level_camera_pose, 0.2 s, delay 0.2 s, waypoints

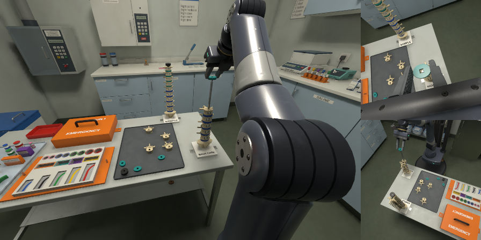R 127 137 555, -13 77 62, 98 0 21, 34. Base. Head -12 32. Camera 540, 0 53 85, 100 0 0
R532534389487577562598500521034 B500500500 E500500

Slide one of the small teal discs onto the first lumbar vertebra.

R532537389487577562598500521024
